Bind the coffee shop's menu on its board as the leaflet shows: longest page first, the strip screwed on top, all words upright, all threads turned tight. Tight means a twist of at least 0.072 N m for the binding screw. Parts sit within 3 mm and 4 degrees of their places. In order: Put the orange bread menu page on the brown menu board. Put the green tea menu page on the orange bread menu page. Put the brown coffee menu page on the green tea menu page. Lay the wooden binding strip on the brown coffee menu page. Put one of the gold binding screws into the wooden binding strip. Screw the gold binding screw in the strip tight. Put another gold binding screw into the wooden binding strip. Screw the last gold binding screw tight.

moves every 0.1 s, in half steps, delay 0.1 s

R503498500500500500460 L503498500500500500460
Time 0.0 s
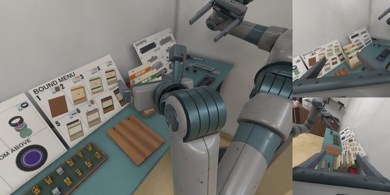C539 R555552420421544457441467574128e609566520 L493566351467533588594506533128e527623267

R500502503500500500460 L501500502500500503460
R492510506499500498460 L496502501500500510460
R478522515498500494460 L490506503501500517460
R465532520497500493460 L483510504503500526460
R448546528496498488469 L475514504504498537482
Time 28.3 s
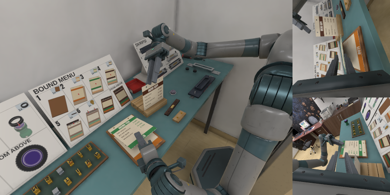C539 R500598394479557421439556556028e578601484 L484636351464530588522595477049e568674302

L503498500500500500539
hold
hold
hold
R510498512504502505500 L505496491
R517498527508504509500 L511496481
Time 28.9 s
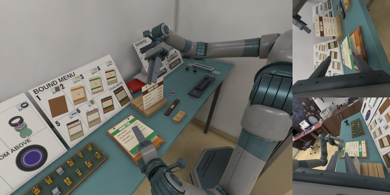C539 R500598394479557421439556556028e578601484 L484636351464530588522595477087e568674302

R528498554512508518500 L518492468501500502500
R539498574517512525500 L523486461504502505460
R550500591521512529500 L522468470510504512460
R556504596523512532500 L518446488520506522465
R559514596526510533500 L514420514533510532500e484518557
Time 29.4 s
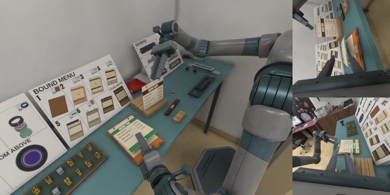C539 R506598408464561430436538566028e590602500 L487632344464525590518596480035e571674300

R559524593528506532500 L510400535542512540500e469522583
R558538585528504529500 L508388548546514545500e458520601
R553548573526502526500 L509384549547514547500e451514608
R544546552521500519500e563534537 L510382551547514547500
R533538535516498513500 L512382547547514547500
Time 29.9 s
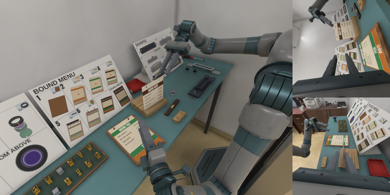C539 R518605426447564444434510574028e608607514 L489611352471486595488599510035e562678320

R519522518 L512386544549514545500
R509510508 L514394540545512543500
L511416532536510535500
L510438522526508526500
L507464512
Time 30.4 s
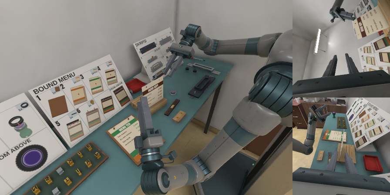C539 R521609430445564447433503574028e611609516 L490590361489451587462582542035e551676341

L507482505508502507500
hold
hold
hold
R498504494
